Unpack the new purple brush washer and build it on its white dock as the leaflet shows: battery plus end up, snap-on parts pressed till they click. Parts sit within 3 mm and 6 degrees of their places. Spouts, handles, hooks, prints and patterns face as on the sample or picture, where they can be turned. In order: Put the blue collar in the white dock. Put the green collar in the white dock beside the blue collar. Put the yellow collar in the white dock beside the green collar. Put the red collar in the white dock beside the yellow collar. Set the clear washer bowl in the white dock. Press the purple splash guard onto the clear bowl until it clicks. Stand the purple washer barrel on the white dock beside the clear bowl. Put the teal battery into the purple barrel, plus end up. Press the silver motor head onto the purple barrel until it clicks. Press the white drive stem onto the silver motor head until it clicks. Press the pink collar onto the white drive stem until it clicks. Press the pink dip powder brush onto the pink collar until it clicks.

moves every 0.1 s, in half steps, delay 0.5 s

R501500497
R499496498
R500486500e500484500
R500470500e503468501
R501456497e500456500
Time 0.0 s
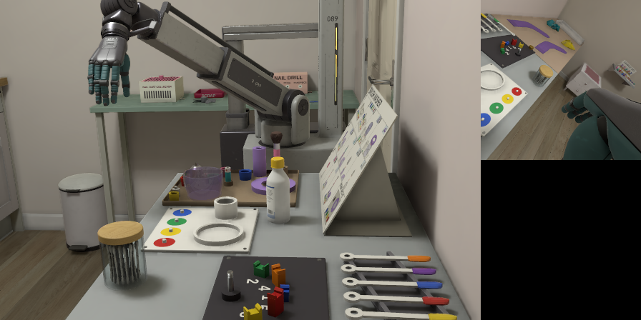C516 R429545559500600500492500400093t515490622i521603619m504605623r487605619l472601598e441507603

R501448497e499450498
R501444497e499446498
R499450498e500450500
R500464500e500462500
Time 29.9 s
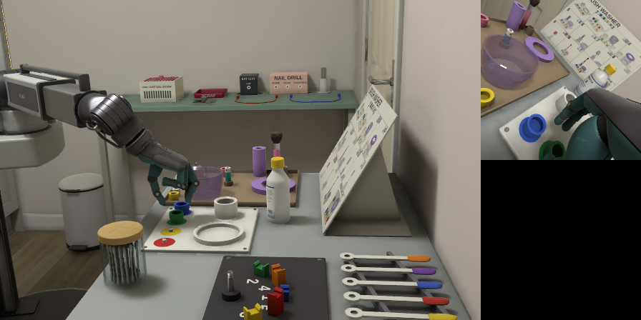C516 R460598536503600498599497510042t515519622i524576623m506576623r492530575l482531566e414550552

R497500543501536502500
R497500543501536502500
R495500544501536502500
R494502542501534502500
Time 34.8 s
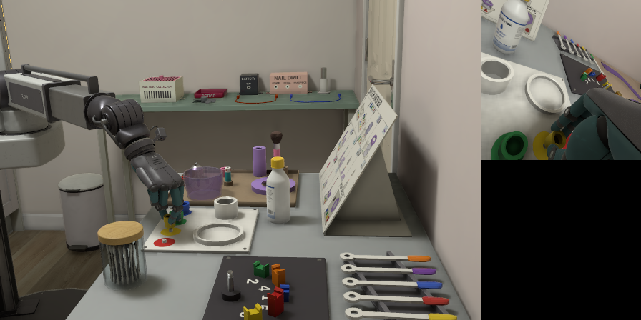C516 R460602515500600501575500433016t515531622i524562623m505563623r492529564l483531556e420552549

R501512502
R501512502
R501508502
hold
hold
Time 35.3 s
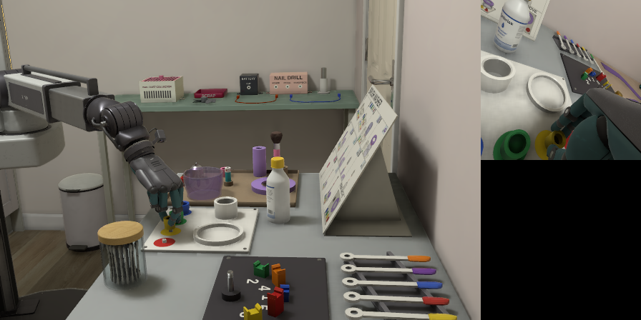C516 R459604516502600500575499433016t515531622i524562623m505563623r492529564l483531556e419554550

R503500501t500509497i499496499m501495498
R503498501t500499500i500499500m500499500r500500501
R501496502i500501500m500501500r500500501
R501496502r500500499
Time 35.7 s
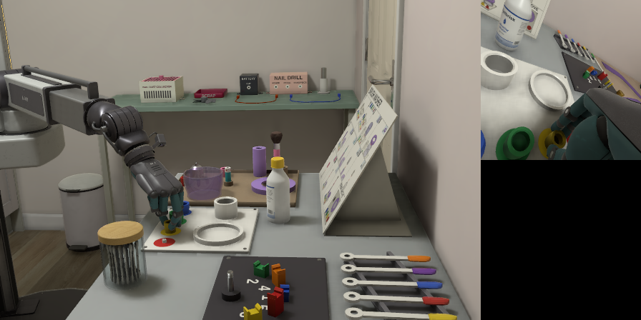C516 R459606516502600500575499433016t515531622i524562623m505563623r492529564l483531556e419556550

R501494502t500500499i500501500m500501500r500500499
R501490502t500499500i500502500m500501500r499500500
R501486502t500495500i500506500m500505500r500500501l500500501
R502480503t500493500i499510500m500508500r499501505l500500506
R503470519500506500500t500495500i499507500m501506500r500501506l500500509
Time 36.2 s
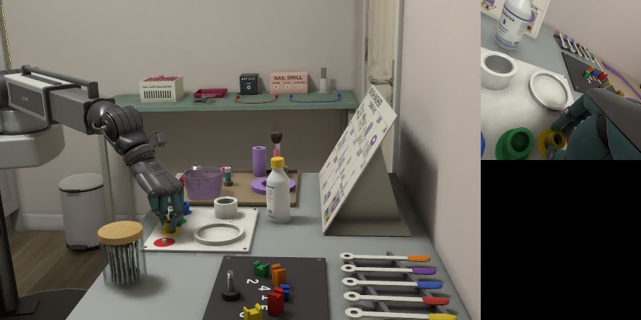C516 R459605516502600500575499433020t515529622i524563623m505564623r492529565l483531556e419555550

R501464542500512500500l500501510
R502468573500518500500r500501503l500501505
R500472595500524500500r499501503l499501504
R500478607500528500500r499501503
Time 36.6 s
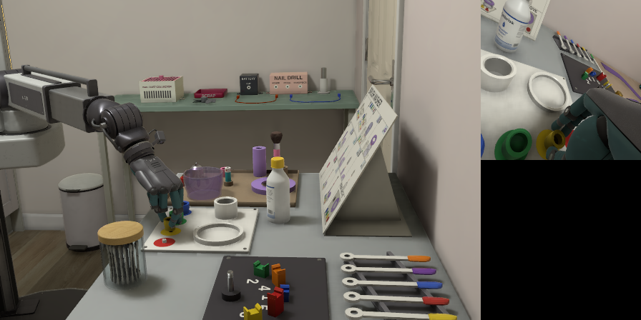C516 R459603516502600500575499433026t515526622i524567623m505568623r492529565l483531557e419553550

R501482609501528502500r499501503
R501484609501528502500r500500502l501501502
R501484609501530502500r500500502
R501484609501530502500
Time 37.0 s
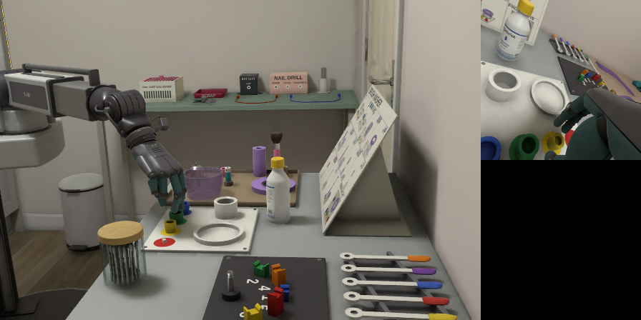C516 R459596527502600500567499426035t514523622i523572623m506572623r492531573l482532566e419547566

R501484609501528502500r500500501l500500501
R500484607501528502500l500500501
R502486606501528502500l500500501
R502492606501528502500
